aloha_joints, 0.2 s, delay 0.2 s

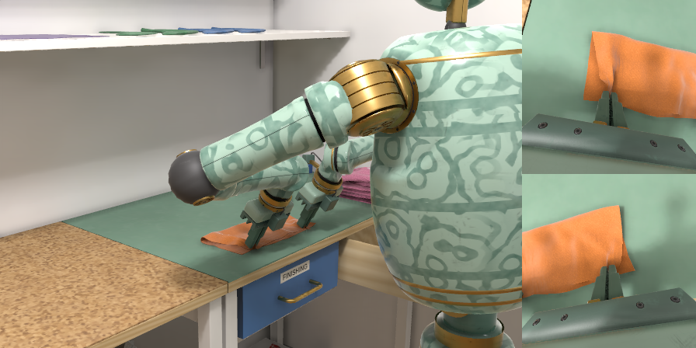R joints 71 19 -94 104 60 -96 114, 484 -18 821, 50 6 -86, 13 -99 1, 2. L joints 64 42 -89 120 58 -100 121, 457 166 819, 49 6 -87, 12 -99 0, 3. Torso joints 308. Base. Camera -598 1001 1312, 75 -61 -24, -63 -78 0
[1.119, 0.735, -1.555, 2.101, 1.008, -1.746, 2.112, 0.02, 1.235, 0.325, -1.641, 1.811, 1.056, -1.684, 1.982, 0.02, 0.308, 0.000, 0.000, 0.000]

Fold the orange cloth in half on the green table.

[1.115, 0.739, -1.557, 2.102, 1.001, -1.742, 2.111, 0.09, 1.234, 0.330, -1.641, 1.811, 1.052, -1.679, 1.978, 0.08, 0.308, 0.000, 0.000, 0.000]
